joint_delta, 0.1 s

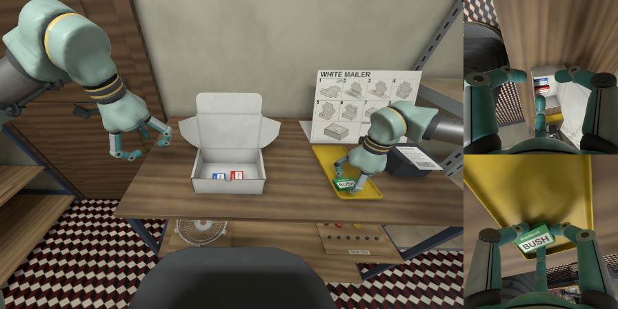R joints 112 61 -121 100 -108 92 -31, 476 -391 22, 0 0 -100, -78 -62 0, 40, tips 0 -30 146, 22 13 145, -24 15 146. L joints 99 48 -66 117 -129 133 51, 446 213 200, 20 -9 -97, 86 49 14, 50, tips 0 33 134, 29 -16 134, -28 -17 134. Torso joints 251. Base. Head 1 42. Camera 109 0 473, 74 1 -67, 1 -100 0

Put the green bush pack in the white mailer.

R531499501499505534482485t500509497i493497498m509489495 L500500500500500500500501t500501501i500500500m500500500 B500500500
